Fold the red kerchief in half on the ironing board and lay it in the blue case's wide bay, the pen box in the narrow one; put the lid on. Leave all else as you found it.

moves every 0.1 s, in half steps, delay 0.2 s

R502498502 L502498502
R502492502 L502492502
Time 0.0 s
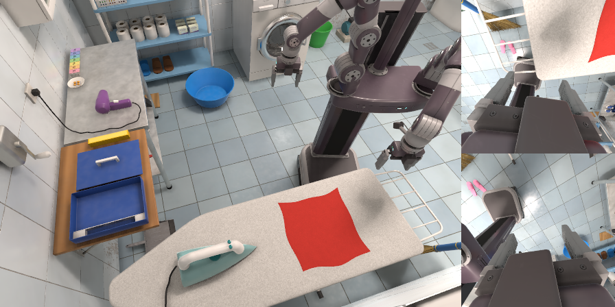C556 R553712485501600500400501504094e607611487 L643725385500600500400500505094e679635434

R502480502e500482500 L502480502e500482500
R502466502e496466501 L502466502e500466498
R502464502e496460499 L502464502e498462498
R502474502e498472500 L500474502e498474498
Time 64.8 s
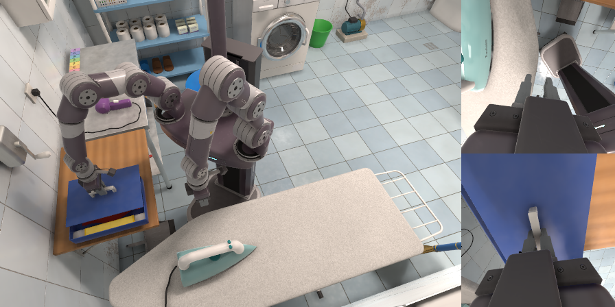C556 R359756378500600500472500596013e383638401 L466729354500600500472500596028e490610378

R502496502
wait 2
R507502484
R513508466502498500500
R516514460504498499500
R512518462
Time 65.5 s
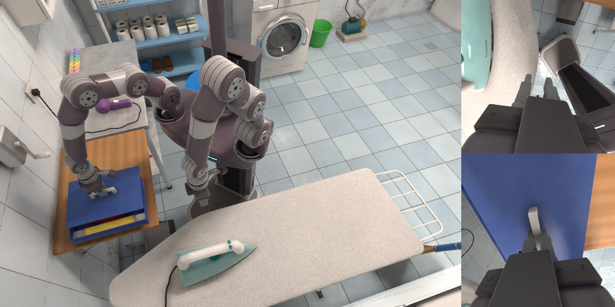C556 R360757376500600501472499596013e384638401 L466729355500600499472501596028e490610378

R507518476
R501514487500500498500
R496506493
R496502493
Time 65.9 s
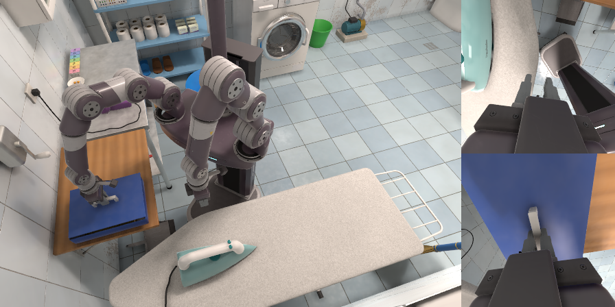C556 R361761369501600503471498596013e385643395 L466729354500600500472500596028e490610378

R499504494497500503500
R500506498
R500508502497500503500
R500508502496500501500
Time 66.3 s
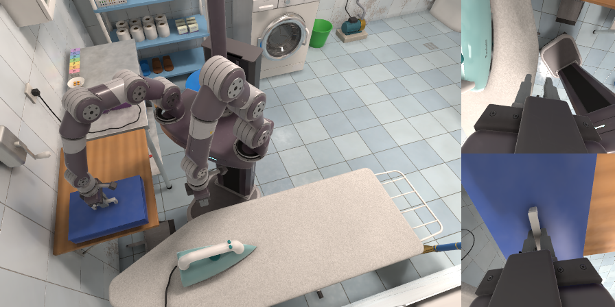C556 R361763367501600502471499596013e384646394 L466729354500600500472500596028e490610378

R500504502496500501500
hold
hold
R500502502498500500517
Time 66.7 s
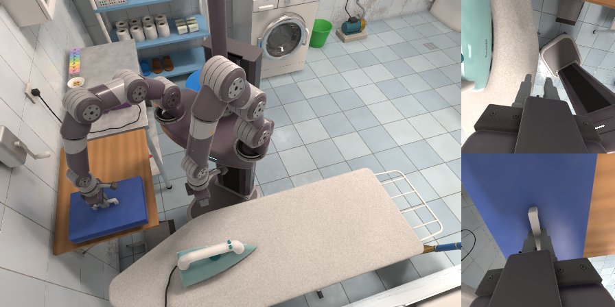C556 R361764367500600500471500596013e383646394 L466729354500600500472500596028e489610378

R500502502498500500531
R502498502
R502492502
R502478502
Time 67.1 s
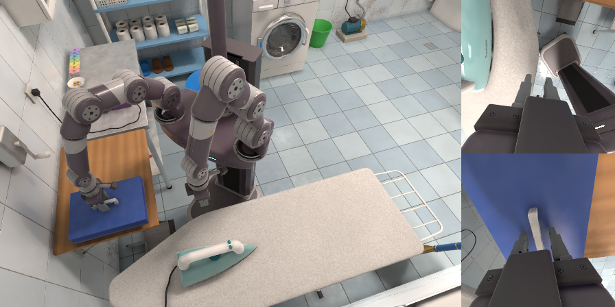C556 R360764367500600499471501596044e383646394 L466729354500600500472500596028e489610378

R502464500
R502446500
R506430501
R518422506
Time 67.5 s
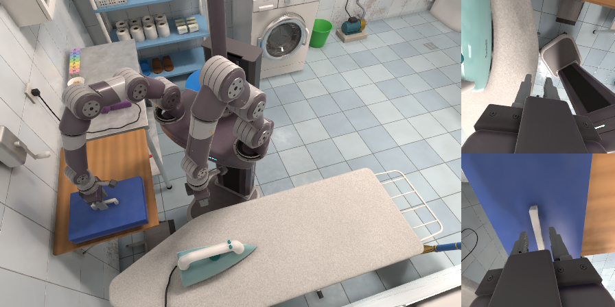C556 R361759367500600499471501596044e384643395 L466729354500600500472500596028e490610378

R531422510
R539426512
R542436513
R535452511
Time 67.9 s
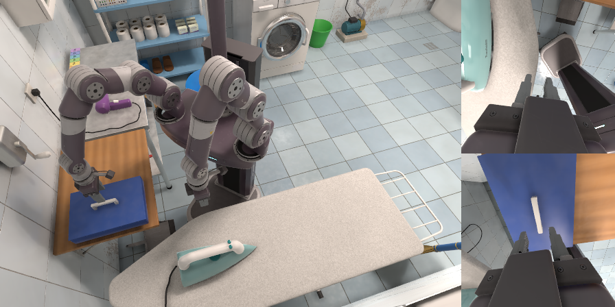C556 R365743368500600499471501596044e391631401 L466729354500600500472500596028e489610378

R524468507
R513484503
hold
hold
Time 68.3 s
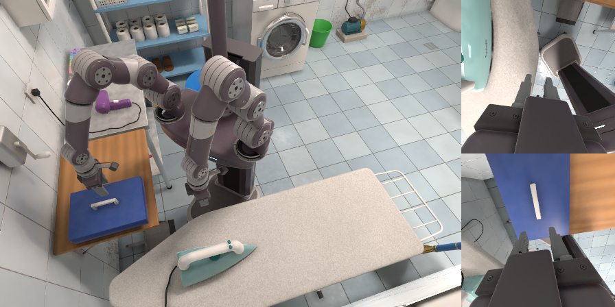C556 R371734370500600499471501596044e398623406 L466729354500600500472500596028e489610378

hold
hold
hold
hold
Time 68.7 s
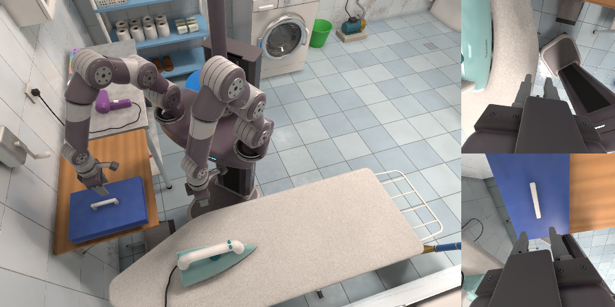C556 R371734370500600499471501596044e398623406 L466729354500600500472500596028e489610378

hold
hold
hold
hold
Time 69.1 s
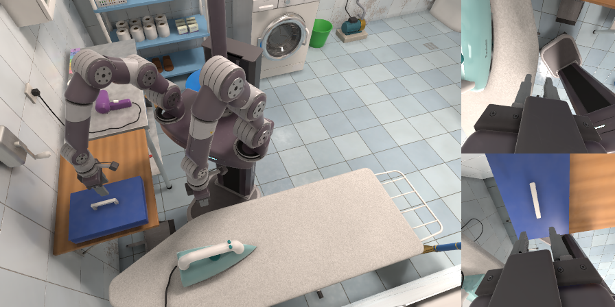C556 R371734370500600499471501596044e398623406 L466729354500600500472500596028e490610378

hold
hold
hold
hold
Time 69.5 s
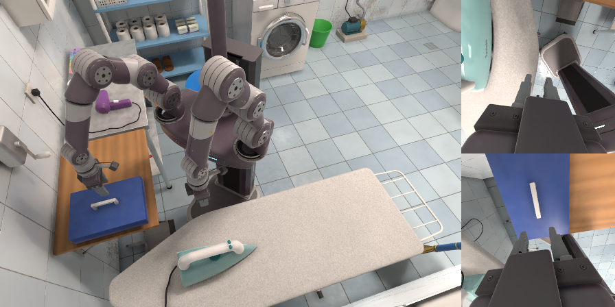C556 R371734370500600499471501596044e398623406 L466729354500600500472500596028e490610378

done
